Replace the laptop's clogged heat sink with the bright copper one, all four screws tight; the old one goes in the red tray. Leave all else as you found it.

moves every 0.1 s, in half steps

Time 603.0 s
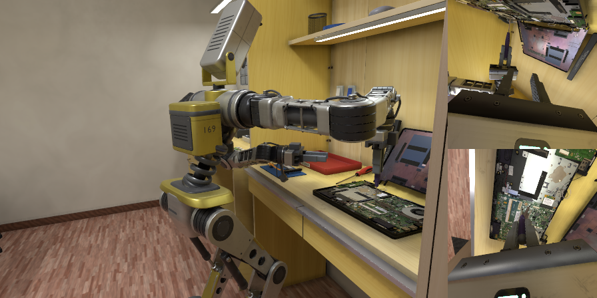C513 R612568455500600500567500574013e567520399 L585563485590500457543500590036e502581571

R500500500500618500500
R500500500500618500500
R500500500500618500500
R500500500500610500500
R500506500500568500500e498506502
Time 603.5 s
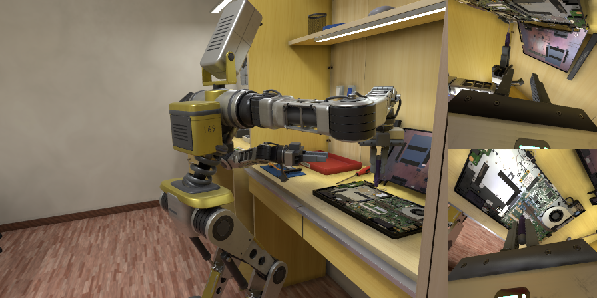C513 R612569455499600500595501468013e567520399 L585563485590500457543500590036e502581571

R500510500500524500500
hold
R500506500
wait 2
R500506500500448500500
R500506500500398500500
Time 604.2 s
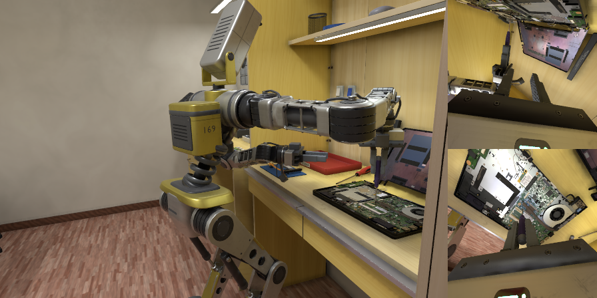C513 R612569456500600500595500468013e567521399 L584563485590500457543500590036e502581571

R500506500500382500500
R500506500500380500500
R500506500500380500500e496504499
R500506498500380500500
R500506498500380500500
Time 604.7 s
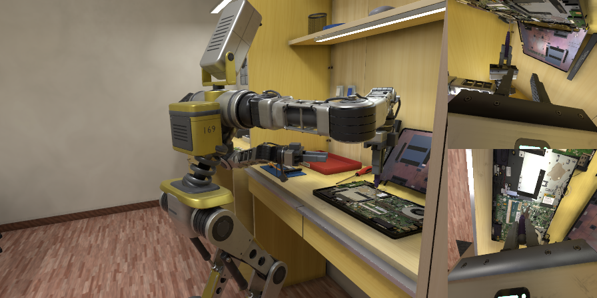C513 R611569455500600500564500577013e567520399 L584563485590500457543500590036e502581571

R500506498500380500500
R500506500500378500500e496504499
R502506500500378500500
R502506500500380500500
R502506498500380500500
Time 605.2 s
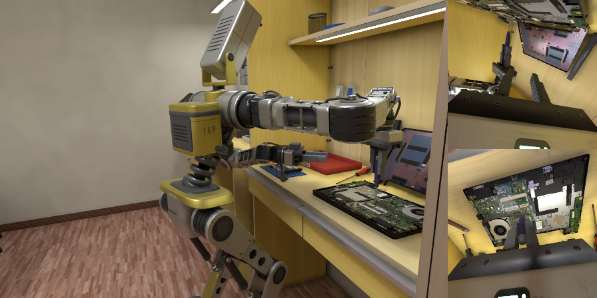C513 R612569455500600499468500595013e567520399 L584563485590500457543500590036e503582571

R500506498502380500500e496504499 Le500498500
R500506500502380500500
R502506500500378498500
R502506500500378498500
R500506500500380500500
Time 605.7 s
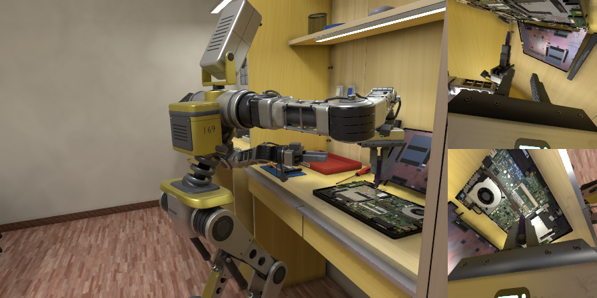C513 R612569455500600500400500501013e567520399 L584563485590500457543500590036e503581571

R500506500500380500500e500506500 Le500498500
R500506500500380500500 Le494500499
R500506500500380500500
R500506500500380500500
R500506500500380500500
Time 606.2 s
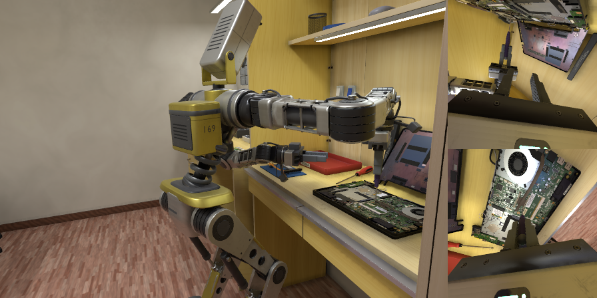C513 R612569455500600500455500411013e567520399 L584563485590500457543500590036e502581570

R500506500500380500500e500504502
R500506500500378500500
R500506500500378500500
R500506500500388500500
R500504500500430500500
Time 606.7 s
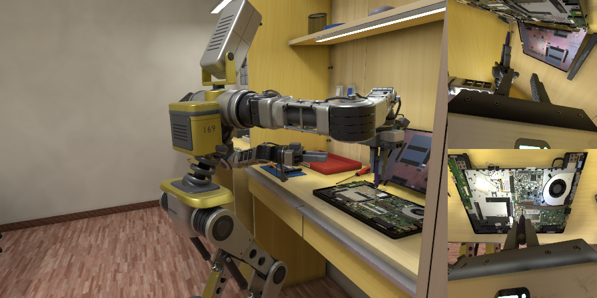C513 R612569456500600500552500414013e567520399 L584563485590500457543500590036e502581570

R500502500500474500500
R500500500
hold
hold
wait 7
R500498500
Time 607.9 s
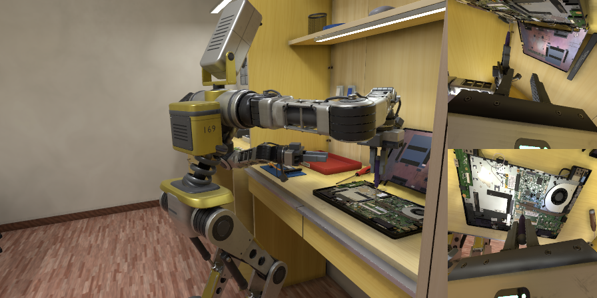C513 R612569456500600500568500427013e567520399 L585563485590500457543500590036e502581570

R500496500
R500496500
R500494500
R500488500
R500484500
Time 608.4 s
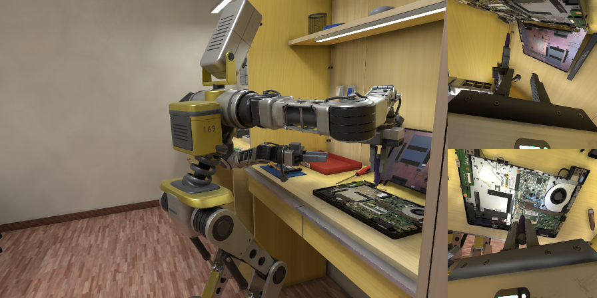C513 R612567455500600500568500427013e567520399 L585563485590500457543500590036e502581570

R500482500
R500482500
R500482500e503508505
R500490500
hold
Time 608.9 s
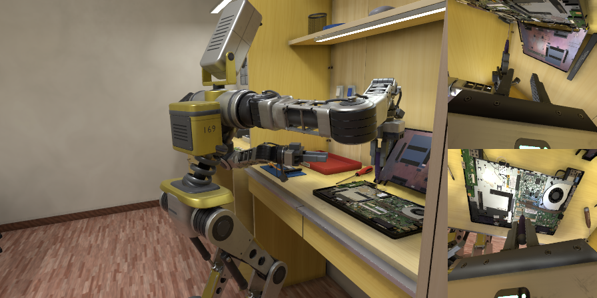C513 R612563455500600500568500427013e568521400 L585563485590500457543500590036e502582570

hold
R495492515500530500500
R486482536500558500500
R475484566500568500500
R467490593500570500500
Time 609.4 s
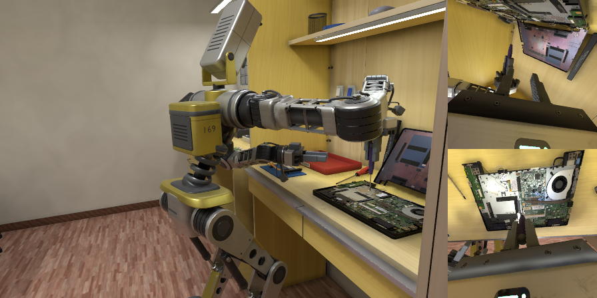C513 R609560463500600500539500408013e573520403 L584563485590500457543500590036e502582570

R460494608500570502500
R457498613500570500500
R456500617502570500500e576478582
R456500617502570500500e575474598
R456500617500570500500e569474605
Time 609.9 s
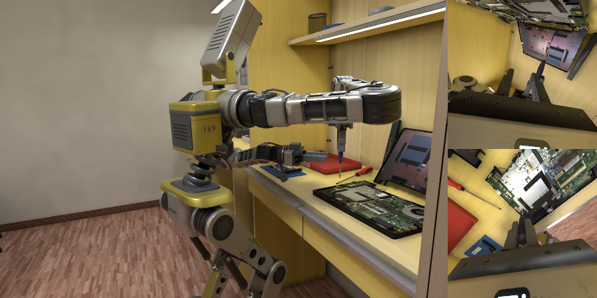C513 R597559495500600500475500403013e594514424 L585563485590500457543500590036e502581570

R456500617502572500500
R456498617502572500500
R456500617502570500500
R458500618502570500500
R458500618502570500500e506478630
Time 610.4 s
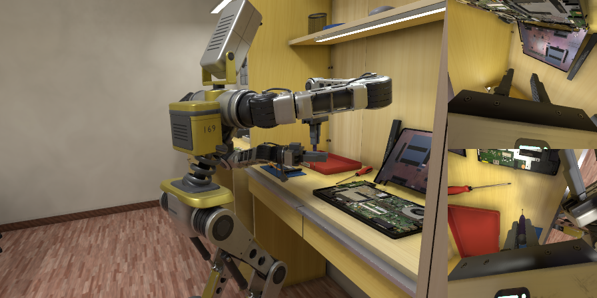C513 R585559527500600500420500439013e606509458 L585563485590500457543500590036e502581570

R456500617500570500500
R456500617500570500500
R459504612502570500500
R463510602502570498500
R473526578502570498500e471500576
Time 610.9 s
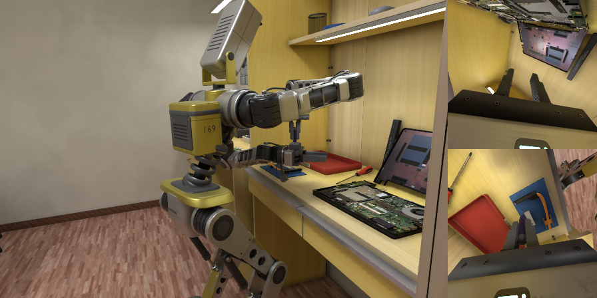C513 R573561558500600499400500501013e601506492 L585563485590500457543500590036e502581570

R482540553502572500500e479508551
R491536533502572500500e487510530
R496528520500564500500
R498514508500540500500
R500504502
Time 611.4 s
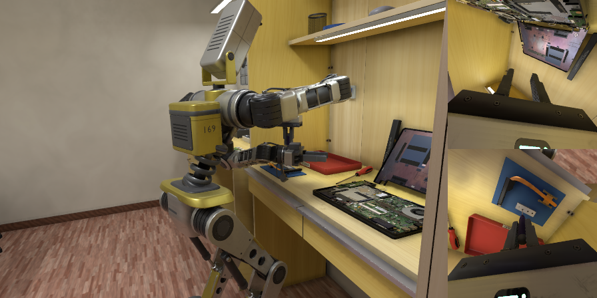C513 R570569567500600500417500555013e597508501 L585563485590500457543500590036e502581570

hold
hold
R500502500
R500506500
R500508500
R500506500
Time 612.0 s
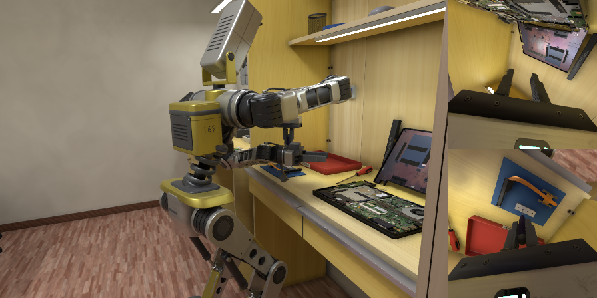C513 R570570567500600500417500556013e597509501 L585563485590500457543500590036e502581570

hold
hold
R500504502
hold
R497504503
R495504503
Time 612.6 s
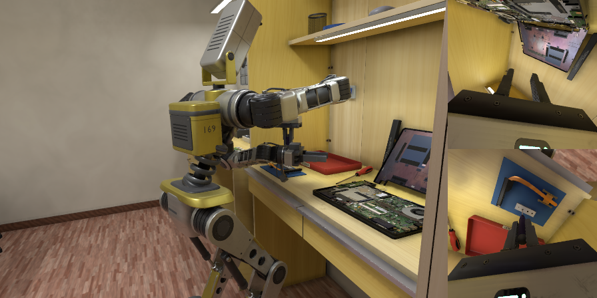C513 R570570567500600499417501556013e597508501 L584563485590500457543500590036e502581570

R495504505
hold
hold
R500500500
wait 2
R498500502
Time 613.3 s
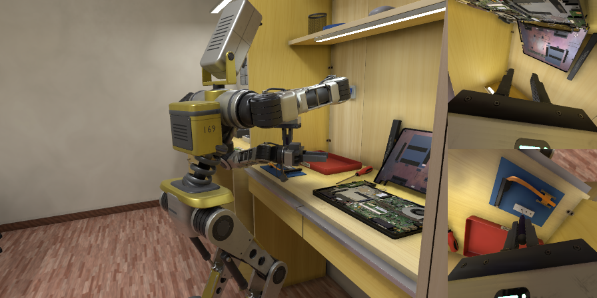C513 R569570568500600500417500556013e597509502 L585563485590500457543500590036e502581570

R495498503
R495492505
R495484503500506500500
R502474492500528500500
R509466477500552500500
